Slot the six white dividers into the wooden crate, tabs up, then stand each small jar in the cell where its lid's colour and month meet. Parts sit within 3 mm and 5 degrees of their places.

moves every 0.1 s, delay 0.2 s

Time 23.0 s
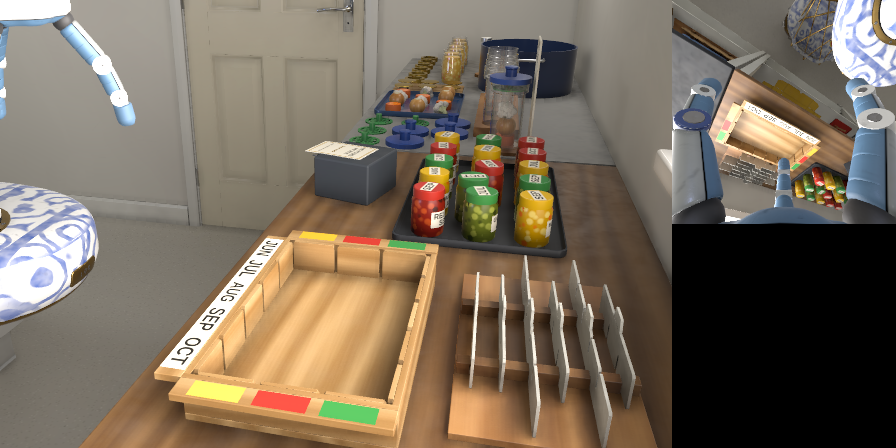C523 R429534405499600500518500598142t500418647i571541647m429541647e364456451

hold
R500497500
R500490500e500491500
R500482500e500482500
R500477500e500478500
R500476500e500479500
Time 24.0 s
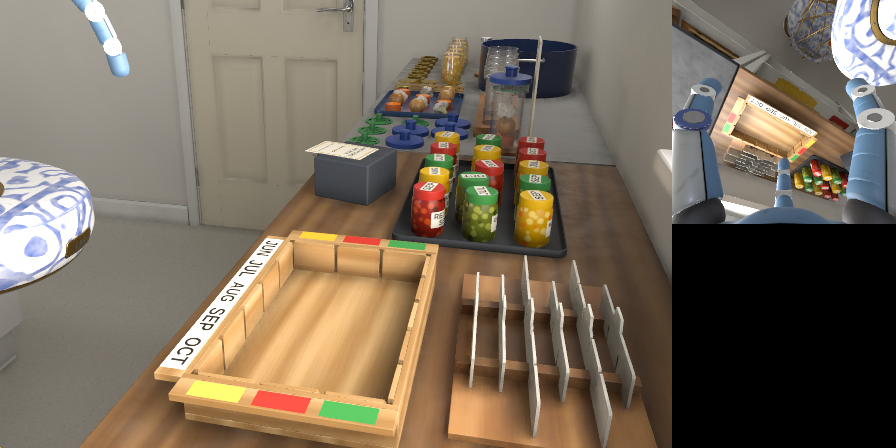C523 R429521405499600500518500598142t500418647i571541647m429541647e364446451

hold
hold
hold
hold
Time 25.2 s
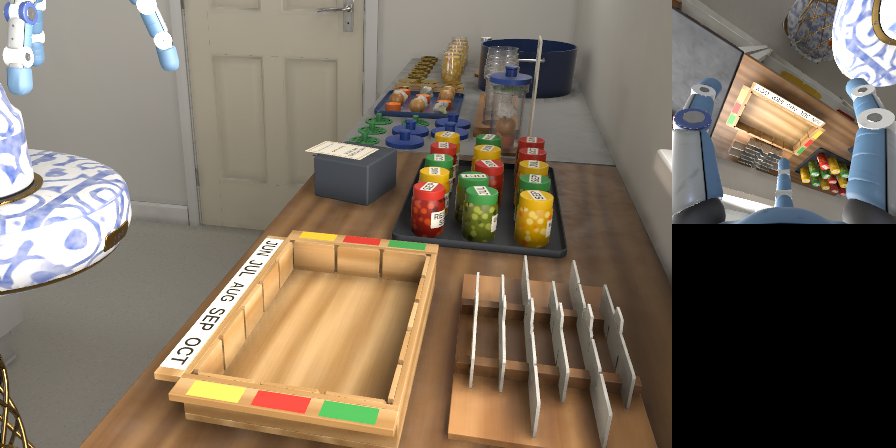C523 R444520403499600500521500598142t500418647i571541647m429541647e378443451

B535507491
B529506493
B521505495
B511502497
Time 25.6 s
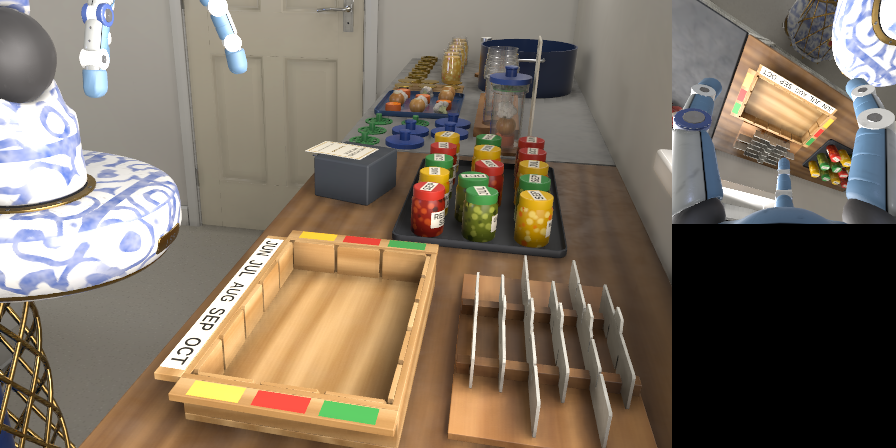C523 R459521401499600500524500597142t500418647i571541647m429541647e395443451

hold
hold
hold
hold
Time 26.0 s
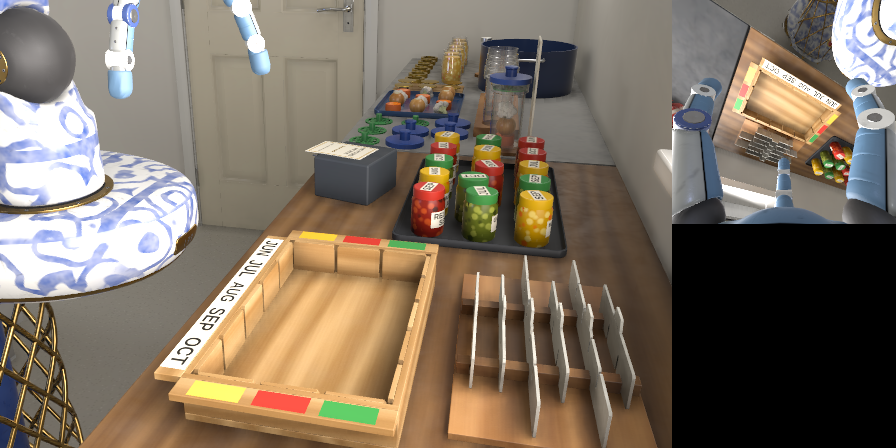C523 R463520400499600500524500597142t500418647i571541647m429541647e401443450

hold
hold
hold
R510504501500504500500t500503500i498499500m502499500
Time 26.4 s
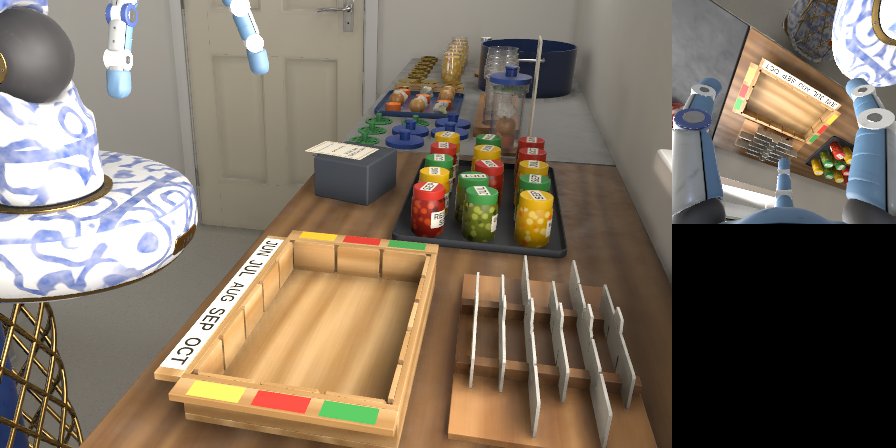C523 R463520400499600500524500597142t500418647i571541647m429541647e401443450

R520509502500509500500t500508500i493496500m507496500
R528513503500512500500t500512500i490494500m510494500
R532514503500513500500t500510500i491495500m509495500
R533514503500514500500t500508500i491495500m509495500
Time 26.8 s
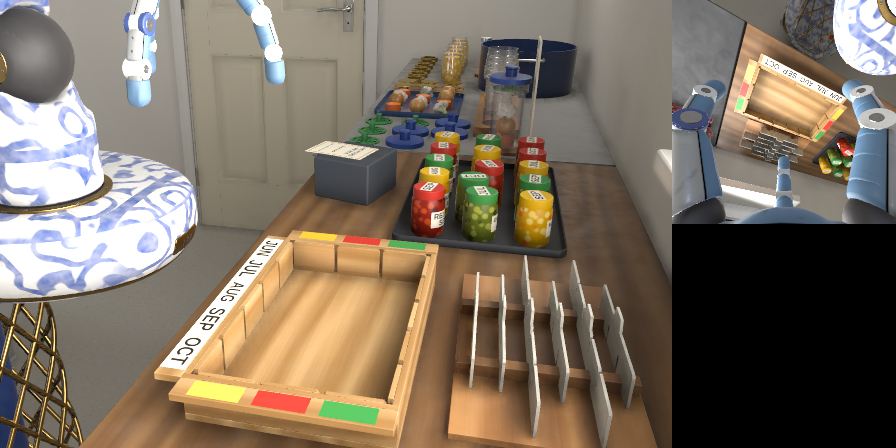C523 R469523401499600500533500594135t500424647i566538647m434538647e405442449

R533514503500514499500t500506500i491495500m509495500
R533515503500514499500t500505500i491495500m509495500
R533515504500514499500t500505500i491495500m509495500
R534515503500514499500t500507500i491495500m509495500
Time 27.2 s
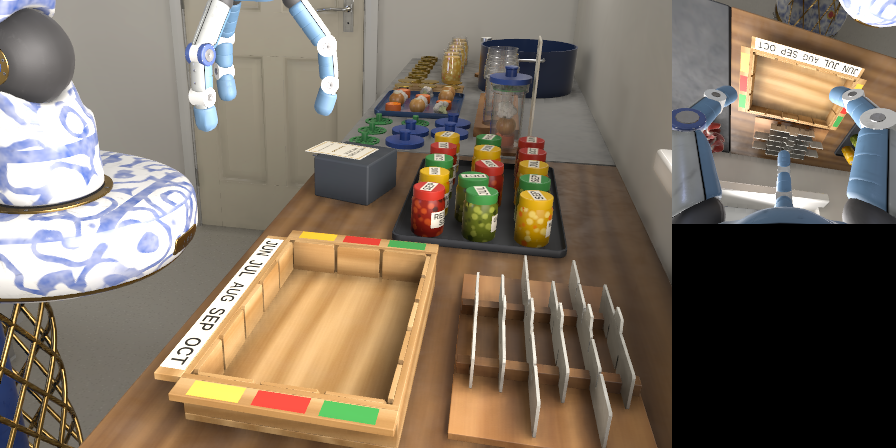C523 R483530402499600500552501585110t500435647i554531647m446531647e417443445

R533514503500514499500t500508500i491494500m509495500
R533514503500514499500t500508500i490494500m510494500
R533515504500514500500t500508500i490494500m510494500
R533515504500514499500t500508500i489494500m510494500
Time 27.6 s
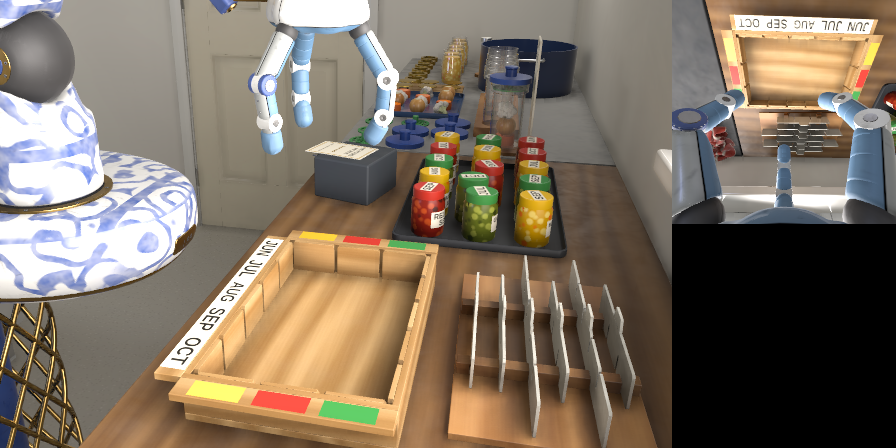C523 R498536403499600500569501572088t500444647i543525647m457525647e431446442

R533514503500514499500t500508500i489494500m511494500
R532514503500514499500t500510499i489494499m511494499
R533515503500514499500t500512499i488493499m511493499
R533514503499514499500t500512500i489494500m511493500
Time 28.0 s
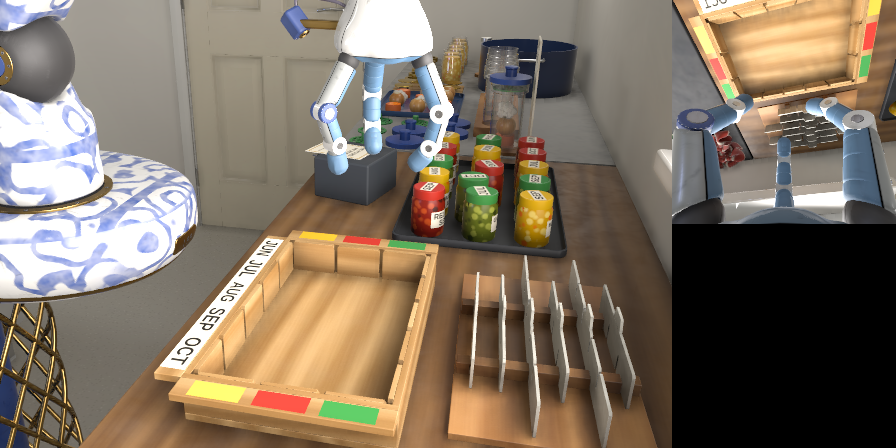C523 R513543405499600500583501555062t500454647i530518647m469518647e444451440

R533514503499514499500t500512500i490494500m510494500
R533515503500514499500t500512500i496497500m505498500
R534515503500514499500t500512500i496497500m505497500
R533515503500514499500t500511500
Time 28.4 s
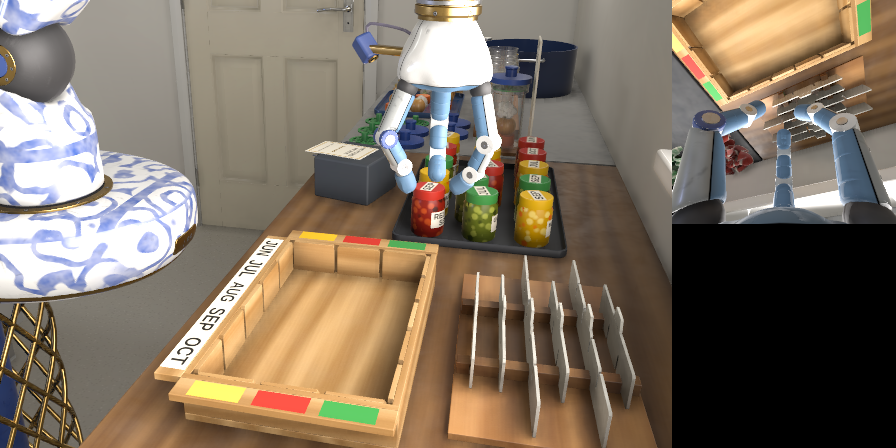C523 R528549406499600500593501536032t500470647i518510647m482510647e457458440

R532515503500514499500t500504498i491495496m509495496
R531517503500514499500t500501500i499500500m501499500
R530520503500514499500t500502500i497499499m503499499
R526524503500514499500t500509497i491495495m509495495
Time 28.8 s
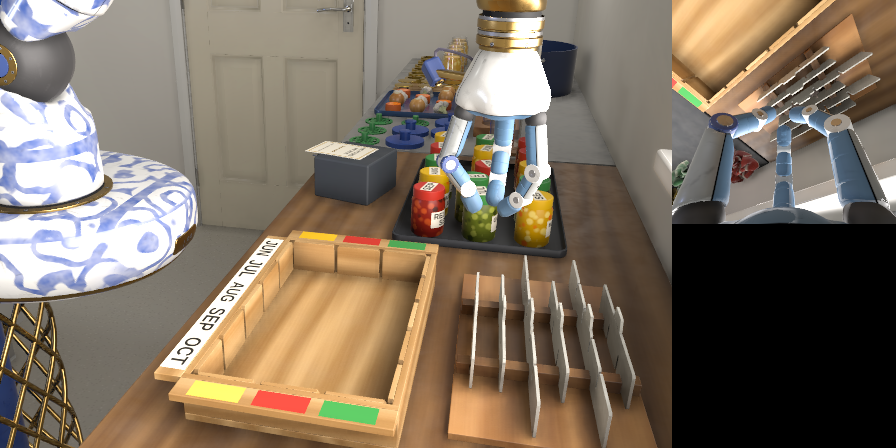C523 R542556407499600500599501515016t500481646i512507645m488507645e469469439

R522528502500514499500t500502501i502501501m498501501
R517531501500514499500t500499501
R512533500500513499500
R506529500500511499500m497502501
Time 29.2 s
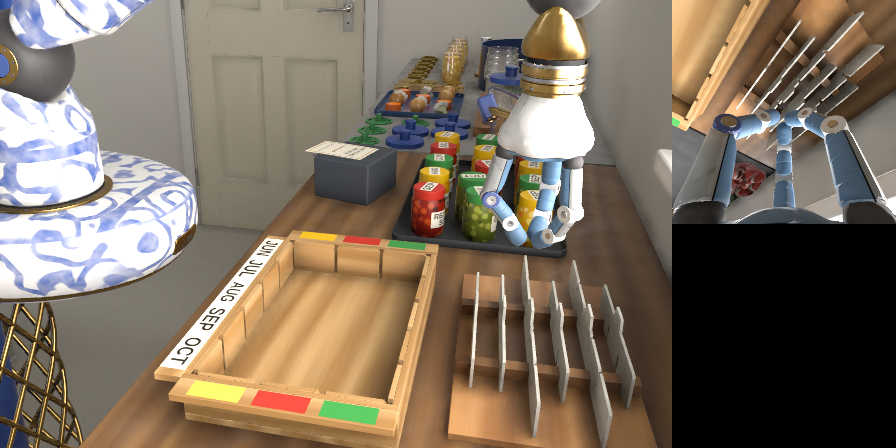C523 R553568408499600500600501493010t500485646i510506645m490506645e479482438

R502523500500508499500
R501513500500505499500
R500504500
hold
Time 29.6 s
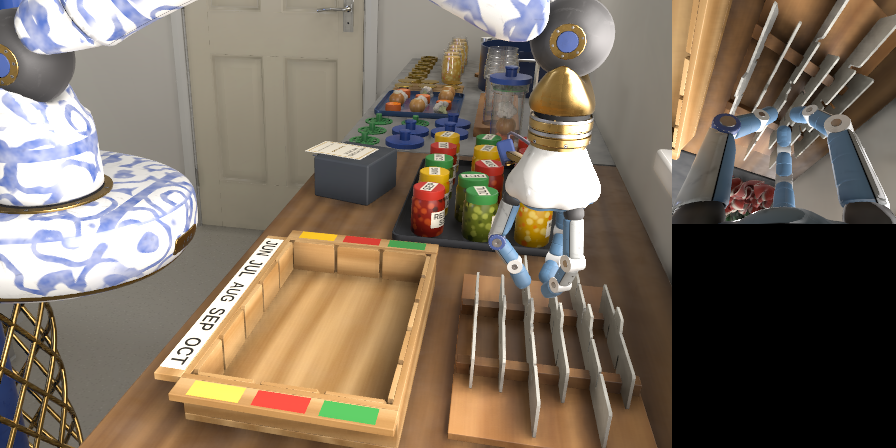C523 R556580408500600500598500478018t500483646i514508647m486508647e484490438

hold
R500507499
R500514499499499501500
R500516499
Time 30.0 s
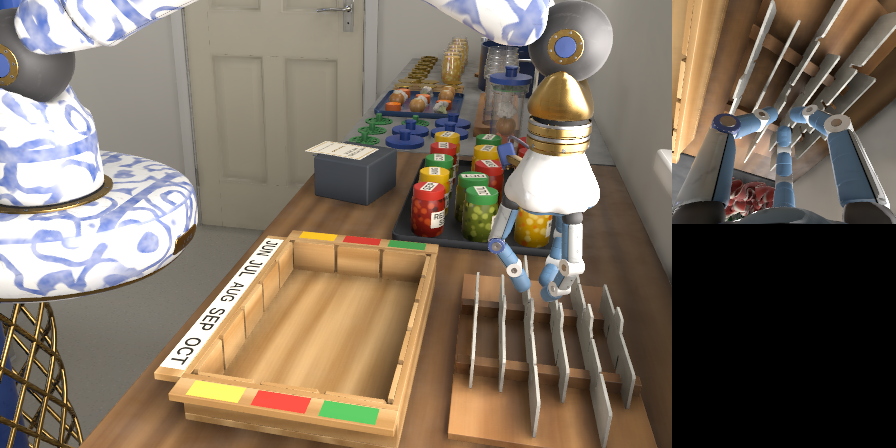C523 R556580408501600500597499478018t500483646i514508647m485509647e484491438

R500515500
R499509500
hold
hold
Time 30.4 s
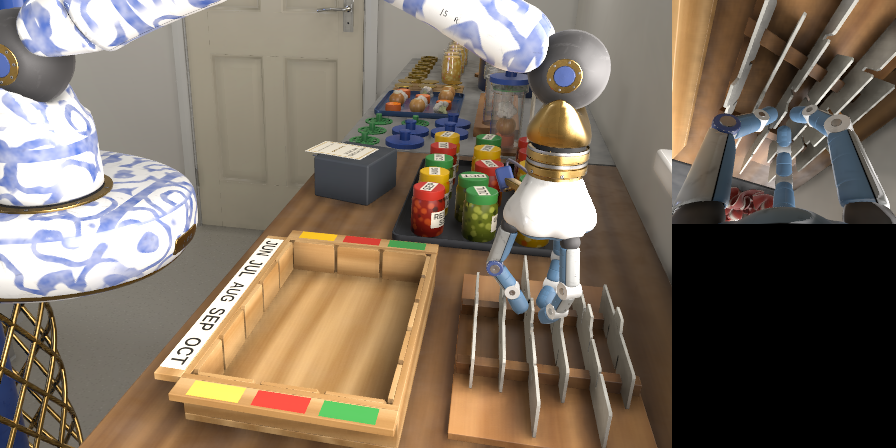C523 R556587408499600499598500478018t500483646i514508647m485509647e486494438

hold
Rt500502500i498499500m502499500
Rt500504500i496498500m504497500
Rt500504500i495497500
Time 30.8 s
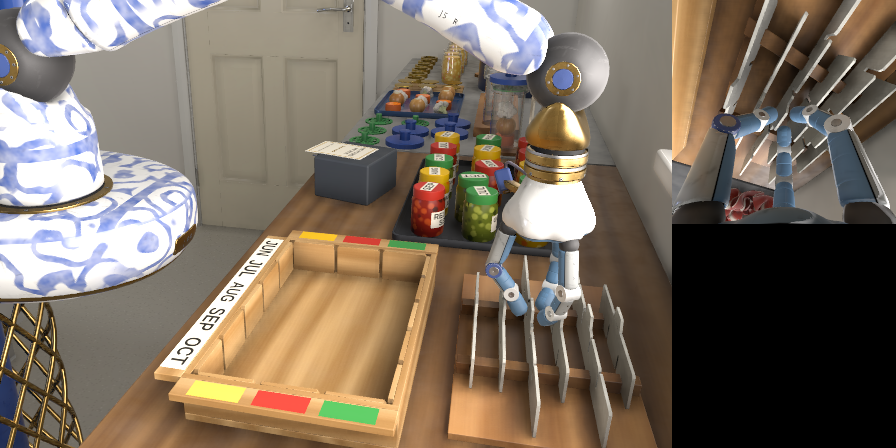C523 R556587408500600499598500478018t500483646i514508647m485509647e486494438

Rt500504500i495497500m504497500
R500500500t500504500i495497500m505498500
Rt500504500i495497500m505498500
Rt500499500i495497500m505497500
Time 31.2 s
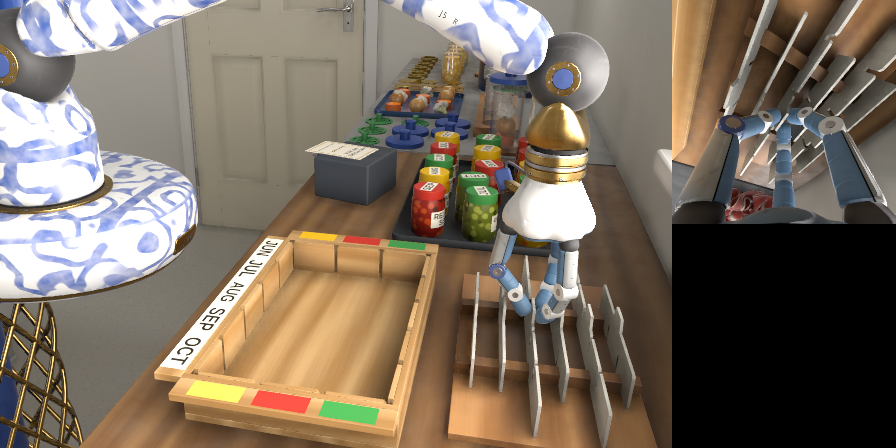C523 R556587408500600499598500478007t500488646i509505647m490506647e486494438

Rt500503498i496497497m504497497
Rt500509496i490494493m509494494
Rt500513493i485491488m514492489
R500499500t500513493i485491489m515491489
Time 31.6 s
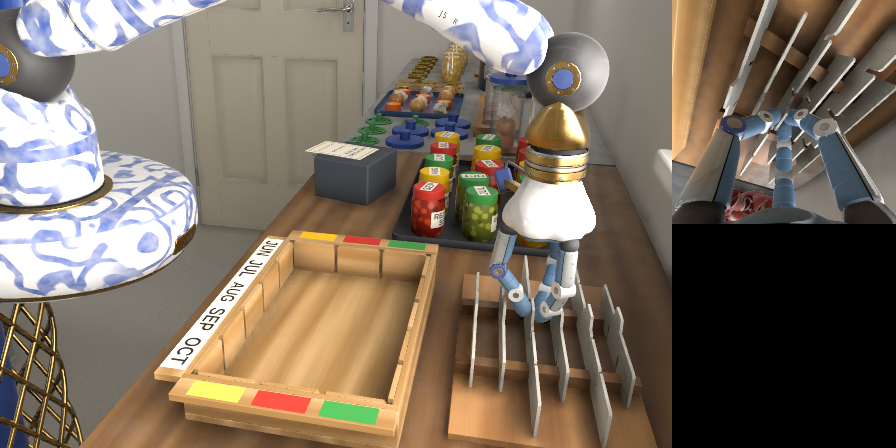C523 R556587408500600499598500478002t500488647i507504647m493504647e486494438

R500493500i485490489
R500486500
R500475500
R498467500e494485505
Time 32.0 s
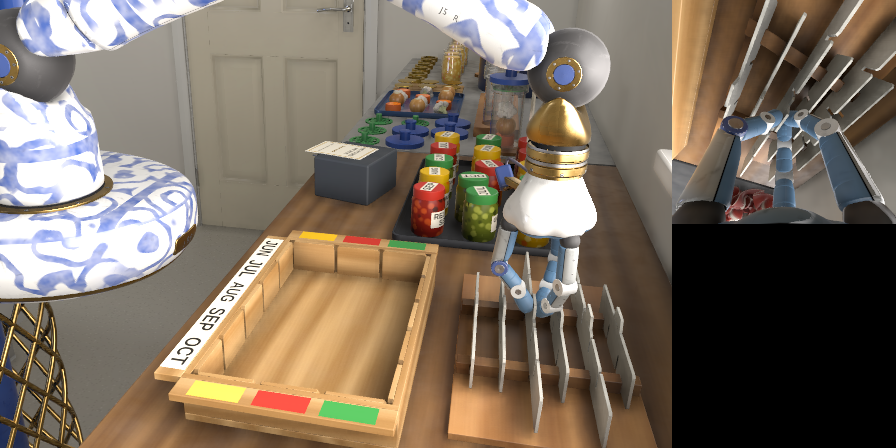C523 R556585408500600499598500478000t500490646i505504646m494504646e485494438

R491465501
R483467502
R472474503501501501500
R463481503
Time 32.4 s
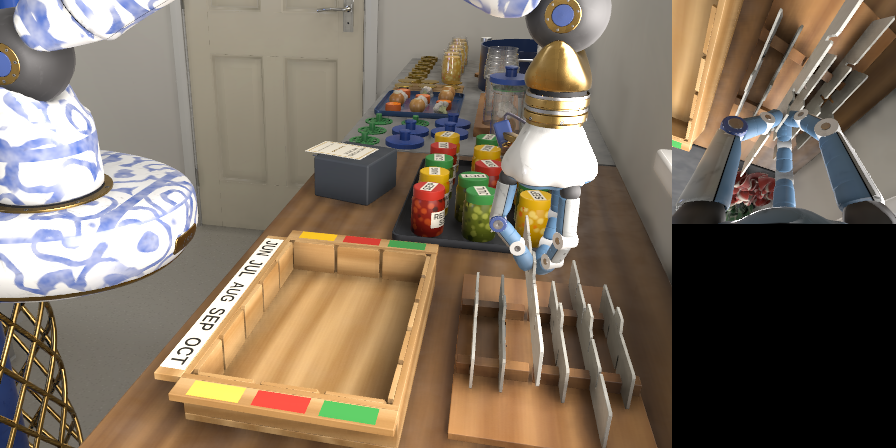C523 R553572408500600499598500478000t500490646i505504646m494504646e482486440

R456490504
R451496505501500501500
R448499505
R449500505501501502500
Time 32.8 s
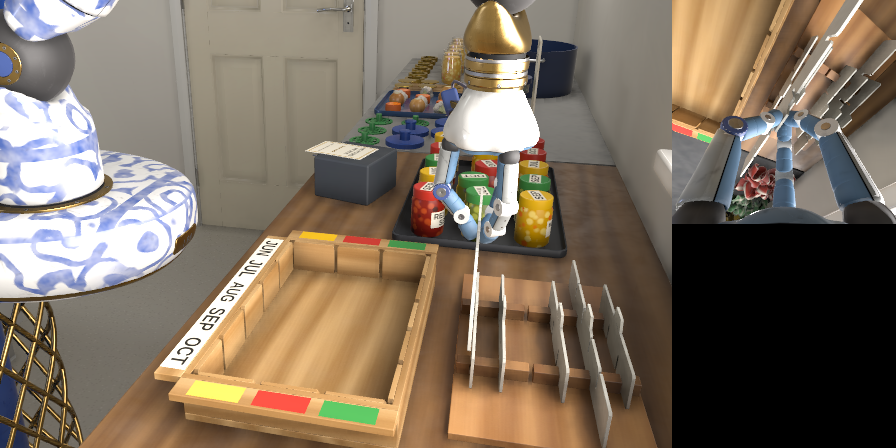C523 R536565410500600500597500478000t500490646i505504646m494504646e471470443

R449500505
R449501505
R449503505
R451505505501501502500
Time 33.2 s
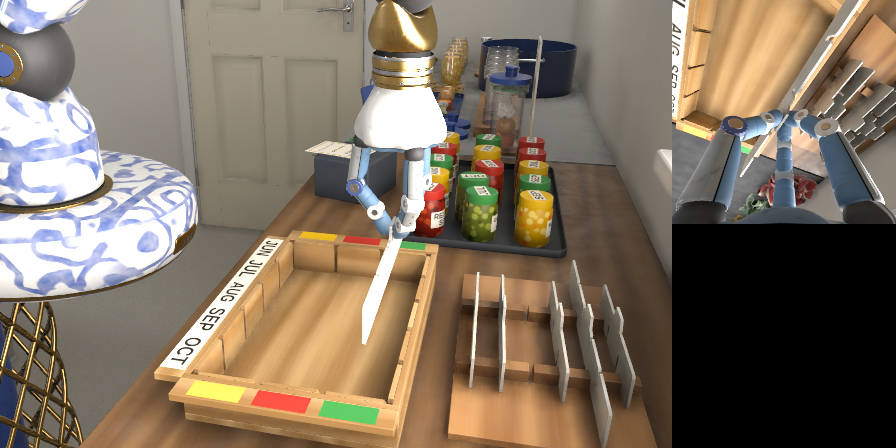C523 R514565413499600501597501477000t500490646i505504646m494504646e457458445

R461510504
R472516502
R484519501
R494517501t500512494i484490489
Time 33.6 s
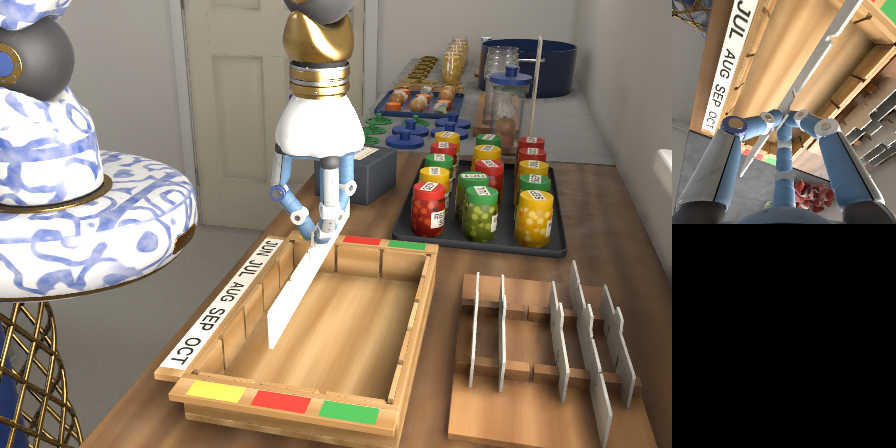C523 R495568415498600502597502476000t500490646i505504646m494504646e445451445

R499510500
hold
Ri485491489
R500500500
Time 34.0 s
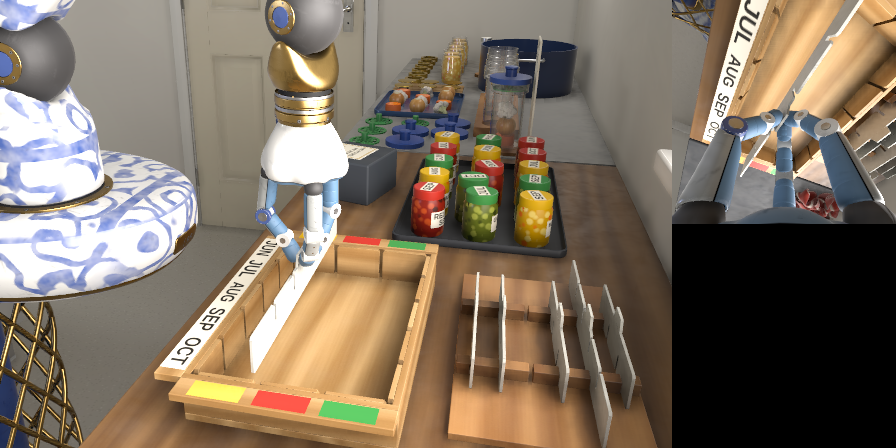C523 R492574415497600502597503476000t500490646i505504646m494504646e447452444

hold
R501501500
R501502501500499499500
R501502501
